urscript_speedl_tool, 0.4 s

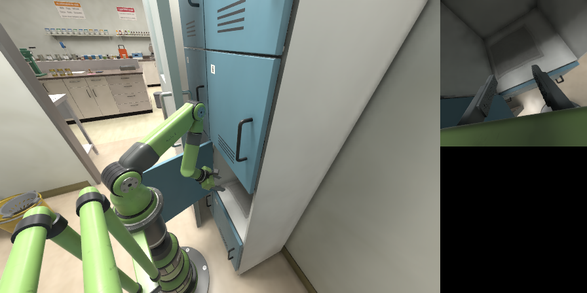R 7 637 546, 66 70 27, 24 15 -96, 70. Camera 1404, 0 58 82, 100 0 0

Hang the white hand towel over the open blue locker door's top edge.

speedl(in_tool([-0.090, 0.008, 0.206, 0.00, 0.26, -0.24]), a=5)
rq_move(83)
